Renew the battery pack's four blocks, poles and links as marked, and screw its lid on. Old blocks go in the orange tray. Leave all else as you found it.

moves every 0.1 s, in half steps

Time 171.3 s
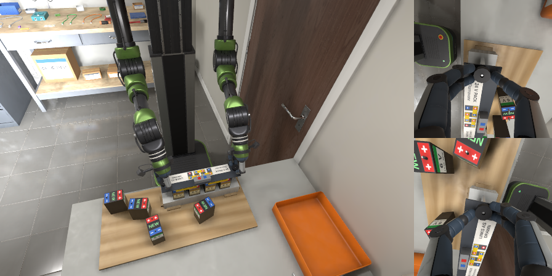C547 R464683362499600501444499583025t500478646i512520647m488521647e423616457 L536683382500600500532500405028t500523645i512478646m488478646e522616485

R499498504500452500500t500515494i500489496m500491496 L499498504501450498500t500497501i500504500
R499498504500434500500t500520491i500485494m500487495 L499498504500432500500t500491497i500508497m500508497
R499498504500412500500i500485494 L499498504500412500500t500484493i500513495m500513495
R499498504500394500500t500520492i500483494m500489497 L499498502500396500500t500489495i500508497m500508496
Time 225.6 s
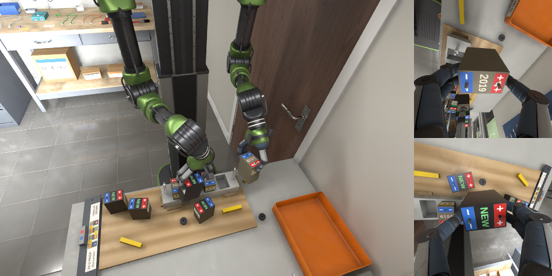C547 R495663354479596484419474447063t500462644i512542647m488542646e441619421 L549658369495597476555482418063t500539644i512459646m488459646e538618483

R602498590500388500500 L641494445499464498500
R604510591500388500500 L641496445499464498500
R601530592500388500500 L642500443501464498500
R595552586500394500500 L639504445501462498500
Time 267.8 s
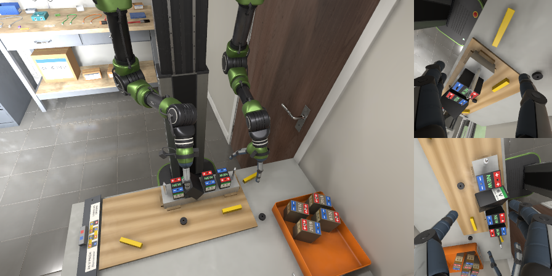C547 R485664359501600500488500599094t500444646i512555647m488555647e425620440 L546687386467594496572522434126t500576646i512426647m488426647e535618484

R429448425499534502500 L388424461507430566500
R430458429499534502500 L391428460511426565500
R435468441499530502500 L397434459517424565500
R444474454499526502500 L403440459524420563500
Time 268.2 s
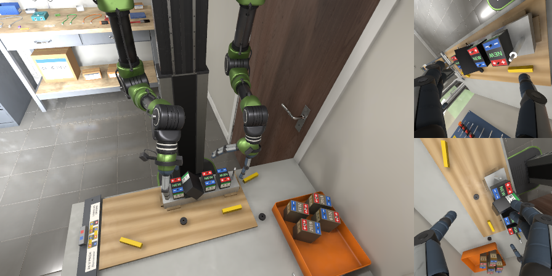C547 R472656346500600500509500600097t500443645i512556647m488556647e431620435 L525674378439576478578555472126t500576646i512426647m488426647e537618481

R457482468498520499500 L413448462531418560500
R468486479498514499500 L421456464537418556500
R482492489 L432470469543418547500
L440484475549418540500
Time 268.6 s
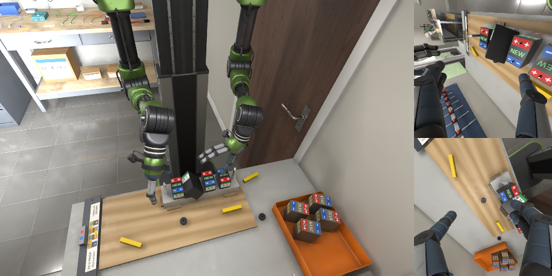C547 R466653341501600500519500598097t500443645i512556647m488556647e432620433 L510665371432560458555580523126t500576646i512426647m488426647e539619476

L451500482555420534500
L457514490559420528500
L463528500563422519500
L466538511565424512500
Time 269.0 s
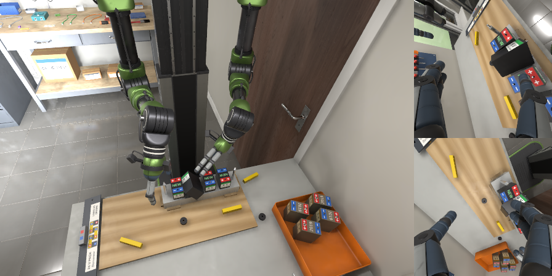C547 R466653341500600500519500598097t500443645i512556647m488556647e432620433 L502667368445565448517570570126t500576646i512426647m488426647e540620470

L469548521565430503500
L472558526563436497500
L475564524556448493500
L478564521544460491500
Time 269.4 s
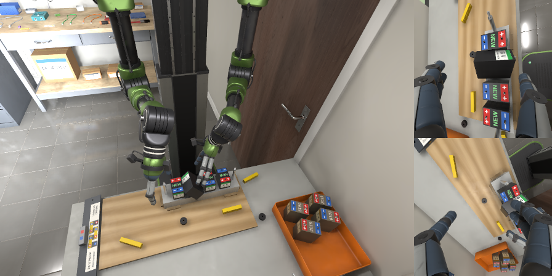C547 R466653341500600500519500598097t500443645i512556647m488556647e432620433 L497678372465584459483537591126t500576646i512426647m488426647e539620463

L482556514529474493500
L486544506516486496500
L491524502
hold
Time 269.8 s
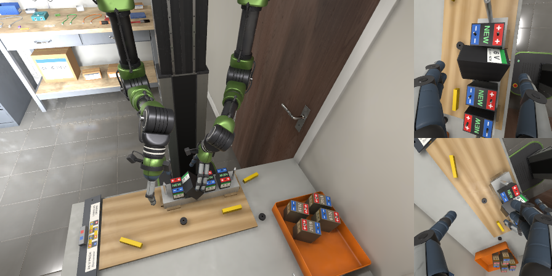C547 R466653341500600500519500598097t500443645i512556647m488556647e432620433 L494686373472590467473525593126t500576646i512426647m488426647e538620458

hold
hold
hold
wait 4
R501498502 L499510498498500499500t500495500i500505500m500505500
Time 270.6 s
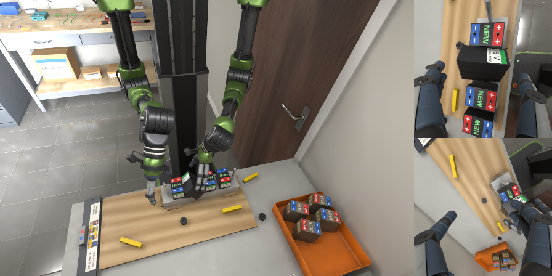C547 R466653341500600500519500598097t500443645i512556647m488556647e432620433 L494687373472590467473525593126t500576646i512426647m488426647e538620458

L494520492
L491530489497502497500i500505500m500505500
L490536485t500497500i500504500m500504500
L489536487t500496500i500504500m500504500
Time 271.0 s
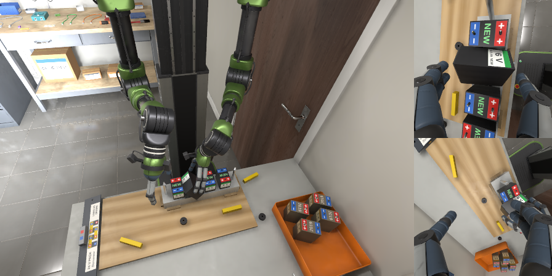C547 R466653341500600500519500598097t500443645i512556647m488556647e432620433 L493691371473590466474527593121t500570646i512432647m488432647e537620455

L491532489498500499500i500504500m500504500
L492524492t500497500i500504500m500504500
L495516496t500497500i500504500m500504500
L496508499t500497499i500504499m500504499
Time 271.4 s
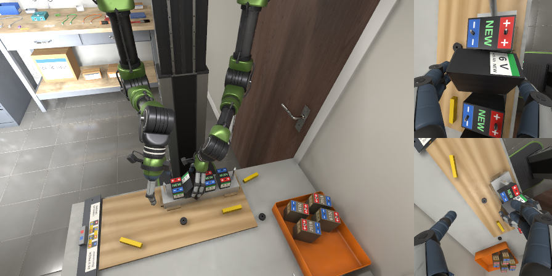C547 R466653341500600500519500598097t500443645i512556647m488556647e432620433 L492697369473590465474528592111t500566646i512438647m488438647e536620452

Lt500497499i500504499m500504499
L499500502t500497500i500504500m500504500
Lt500495500i500505500m500505500
Lt500495500i500506500m500506500
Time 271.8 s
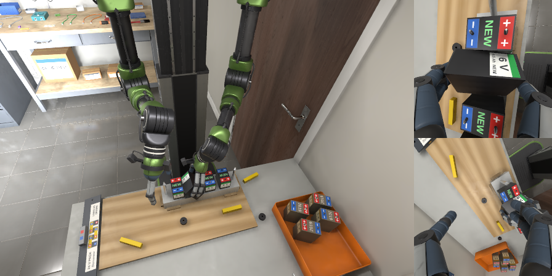C547 R466653341500600500519500598097t500443645i512556647m488556647e432620433 L491697369473590465474528592100t500560646i512443647m488443647e536620452

Lt500496500i500505500m500505500
Lt500499500i500501500m500501500
Lt500481501i500514501m500514501
L501496502t500462497i500529499m500529499
L501494502t500449491i500541496m500541496
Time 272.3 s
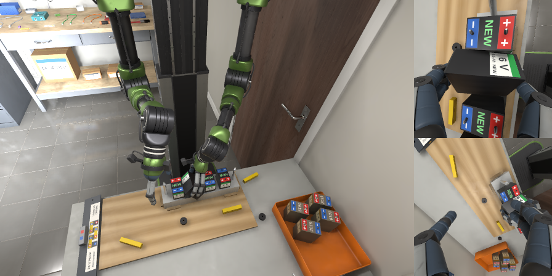C547 R466653341500600500519500598097t500443645i512556647m488556647e432620433 L491697369473590465474528592094t500556646i512445646m488445646e536620452

L501490502
L502484501t500450490i500543494m500543494
L504476501
L503472503
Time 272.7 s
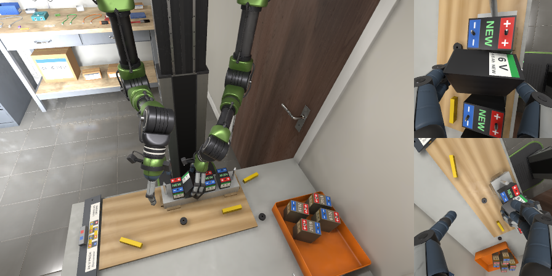C547 R466653341500600500519500598097t500443645i512556647m488556647e432620433 L492695369473590465474528592093t500555645i512445646m488445646e536620452

L505464505
L503460505
L503458503
L501460502
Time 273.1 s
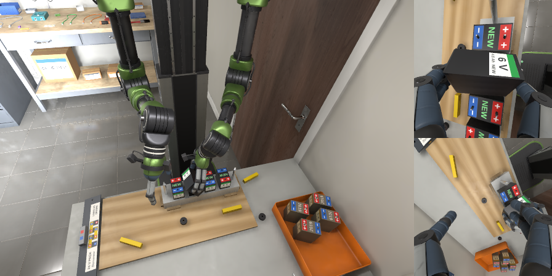C547 R466653341500600500519500598097t500443645i512556647m488556647e432620433 L493690369473590465474528592093t500555645i512445646m488445646e537620454

L499464502
L499470502
L499480502
hold
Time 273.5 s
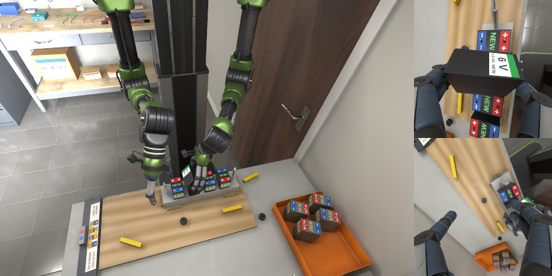C547 R466653341500600500519500598097t500443645i512556647m488556647e432620433 L492685369473590465474528592093t500555645i512445646m488445646e537620455

hold
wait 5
L499484502503496503500
L500474500507492504500
L502468494514482510500
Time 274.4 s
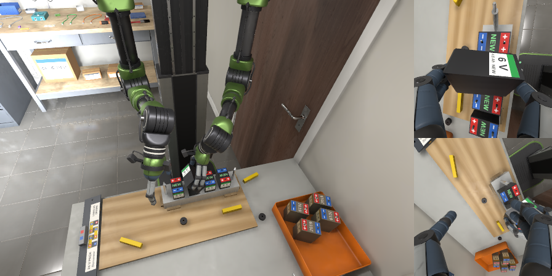C547 R466653341500600500519500598097t500443645i512556647m488556647e432620433 L492683369472590466471526592093t500555645i512445646m488445646e537620454

L503468490522472517500
L504468486533462522500
L504468485541456526500
L505468483544456529500
